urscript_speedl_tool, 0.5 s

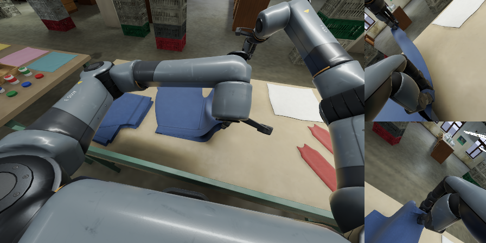R 311 317 622, 4 99 11, 30 -12 95, 0, tips 16 32 124, 24 48 124, 6 49 125, -13 48 121. L 162 376 260, 0 100 1, -45 1 -89, 0, tips 16 -32 122, 23 -47 124, 6 -45 123, -13 -48 121. Base. Head 10 55. Camera 1304, 0 82 57, 100 0 0

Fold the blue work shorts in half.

speedl(in_tool([0.003, 0.002, -0.001, 0.00, 0.00, 0.00]), a=5) # right
rq_move(255) # right
set_thumb([0.000, 0.000, 0.000]) # right
set_index([0.000, 0.000, 0.000]) # right
set_middle([0.000, 0.000, 0.000]) # right
set_ring([0.000, 0.000, 0.000]) # right
speedl(in_tool([-0.001, 0.001, 0.000, 0.00, -0.01, -0.02]), a=5) # left
rq_move(255) # left
set_thumb([0.000, 0.000, 0.000]) # left
set_index([0.000, 0.000, 0.000]) # left
set_middle([0.000, 0.000, 0.000]) # left
set_ring([0.000, 0.000, 0.000]) # left
set_base([-0.001, 0.000, 0.264])
set_head([0.00, 0.00])
